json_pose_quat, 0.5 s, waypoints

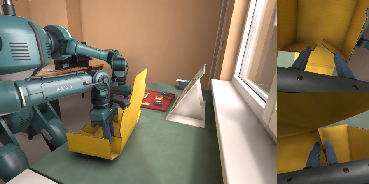R 508 -95 62, 16 2 -99, 6 -100 -1, 14. L 446 123 79, 0 -2 -100, -100 -1 0, 55. Base. Camera 722 -514 380, -26 92 -30, 96 28 3
{"right": {"position": [0.508, -0.095, 0.062], "rotation": [0.007, -0.996, -0.030, -0.083], "gripper": 0.014}, "left": {"position": [0.446, 0.123, 0.079], "rotation": [0.006, 0.712, -0.703, 0.006], "gripper": 0.055}, "base": [0.000, 0.000, 0.000]}

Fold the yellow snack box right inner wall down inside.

{"right": {"position": [0.509, -0.094, 0.061], "rotation": [0.006, -0.996, -0.031, -0.082], "gripper": 0.000}, "left": {"position": [0.446, 0.126, 0.064], "rotation": [0.005, 0.707, -0.707, -0.002], "gripper": 0.058}}
